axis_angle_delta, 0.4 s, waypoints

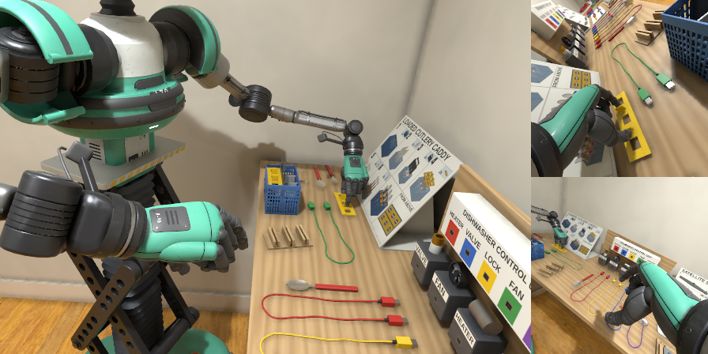R 398 -271 270, 6 48 -87, 73 57 37, 46, tips 15 5 125, 15 89 126, 6 43 74, -10 40 66, -22 39 59. L 453 457 29, 0 0 -100, -44 90 0, 30, tips 15 -16 124, 16 -77 125, 6 -43 70, -10 -40 61, -21 -39 55. Base. Camera 608 -614 583, -34 83 -43, 91 41 7

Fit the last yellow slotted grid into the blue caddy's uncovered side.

right position: 0.0 0.0 0.0; gripper: 4.7; thumb: 0.0 0.0 0.0; index: 0.0 0.0 0.0; middle: 0.0 0.0 0.0; ring: 0.0 0.0 0.0; little: 0.0 0.0 0.0
left position: -1.6 -0.7 4.1; gripper: 1.5; thumb: 0.2 -3.0 -0.7; index: 0.3 2.9 -0.7; middle: 0.0 0.0 -0.4; ring: 0.0 0.0 -0.3; little: 0.0 0.0 -0.2
base: 0.0 0.0 0.0
